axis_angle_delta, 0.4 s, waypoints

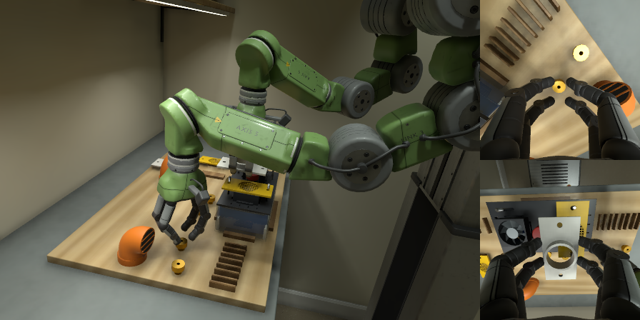R 373 38 170, 1 0 -100, 0 100 0, 53, tips 18 -34 146, 18 35 146, -18 35 146, -18 -34 146. L 466 201 64, 0 0 -100, 71 71 0, 17, tips 18 17 146, 18 -16 146, -18 -16 147, -18 17 147. Base. Camera 277 735 473, 14 -91 -39, -98 -19 10

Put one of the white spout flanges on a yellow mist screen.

right position: -2.2 2.5 -1.0; rotation: 0.45 0.75 0.48 0.9; gripper: 3.8; thumb: 0.0 1.1 -0.3; index: 0.0 -1.8 -0.4; middle: 0.0 -1.8 -0.4; ring: 0.0 1.8 -0.4
left position: 0.0 0.0 0.0; gripper: 1.7; thumb: 0.0 0.0 0.0; index: 0.0 0.0 0.0; middle: 0.0 0.0 0.0; ring: 0.0 0.0 0.0
base: 0.0 0.0 0.0
